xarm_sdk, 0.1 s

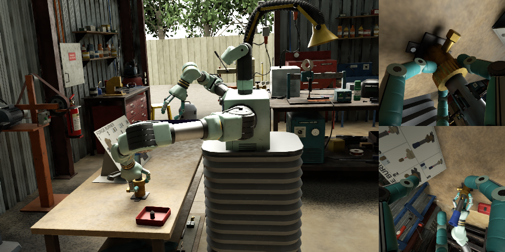R 416 -252 325, 51 18 -84, -63 75 -22, 80, tips 0 -48 147, 41 24 146, -42 24 146. L 503 65 64, -1 -57 -82, 86 -43 29, 47, tips 0 35 145, 14 -9 140, -38 -20 147. Base. Camera 22 1475 653, 16 -96 -22, -99 -15 -5
right.set_servo_cartesian([415.5, -252.4, 325.5, -165.1, 29.6, -132.6])
right.set_gripper_position(478)
right.move_thumb(0.0, -48.0, 146.6)
right.move_index(41.4, 24.0, 146.5)
right.move_middle(-41.6, 24.2, 146.3)
left.set_servo_cartesian([502.7, 64.7, 63.6, 160.8, 29.2, 53.9])
left.set_gripper_position(283)
left.move_thumb(0.0, 35.2, 145.3)
left.move_index(14.2, -9.4, 139.9)
left.move_middle(-38.0, -19.6, 147.1)
base.move(0.0, 0.0, 0.0)

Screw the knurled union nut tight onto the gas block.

right.set_servo_cartesian([415.6, -252.3, 325.6, -165.1, 29.6, -132.6])
right.set_gripper_position(480)
right.move_index(41.4, 23.6, 146.6)
right.move_middle(-41.8, 24.4, 146.3)
left.set_servo_cartesian([508.5, 65.2, 63.4, 160.9, 29.7, 34.0])
left.set_gripper_position(222)
left.move_thumb(0.0, 33.2, 145.3)
left.move_index(25.2, -14.4, 144.9)
left.move_middle(-23.0, -12.6, 143.1)
base.move(0.1, 0.0, 0.0)
